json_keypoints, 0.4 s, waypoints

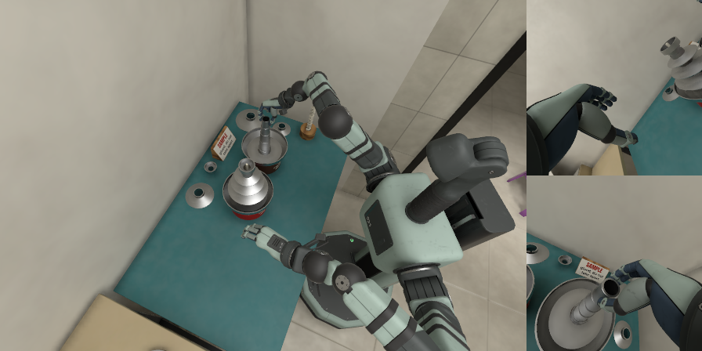R 427 -486 287, 20 21 -96, 71 -70 0, 27, tips 13 18 104, 20 59 105, 5 58 105, -8 36 47. L 503 24 382, 36 -25 -90, -68 59 -44, 65, tips 13 0 105, 17 -78 105, 3 -78 105, -11 -79 102. Base. Camera 534 260 1135, -7 -50 -86, -99 10 2
{"right": {"points": [402.8, -510.8, 402.2, 409.9, -469.3, 287.4, 443.5, -502.6, 287.2], "thumb": [13.0, 18.2, 104.5], "index": [19.8, 58.6, 105.3], "middle": [4.8, 57.6, 105.4], "ring": [-8.5, 36.0, 46.7]}, "left": {"points": [459.5, 53.7, 490.3, 474.0, 49.1, 363.8, 532.0, -1.3, 401.1], "thumb": [12.6, -0.1, 104.6], "index": [17.3, -78.1, 105.4], "middle": [3.4, -78.1, 105.5], "ring": [-10.7, -78.6, 102.4]}, "base": [0.0, 0.0, 0.000]}

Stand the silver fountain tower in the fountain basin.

{"right": {"points": [402.4, -510.2, 401.7, 407.4, -467.2, 286.6, 445.8, -505.3, 286.7], "thumb": [12.9, 13.7, 104.5], "index": [19.9, 62.7, 105.3], "middle": [4.8, 62.6, 105.3], "ring": [-8.5, 35.6, 47.0]}, "left": {"points": [459.4, 53.1, 490.1, 474.2, 48.8, 363.7, 532.3, -1.1, 400.9], "thumb": [12.7, -1.0, 104.6], "index": [17.2, -77.5, 105.4], "middle": [3.4, -77.7, 105.5], "ring": [-10.6, -78.1, 102.3]}, "base": [-0.2, -0.2, 0.000]}
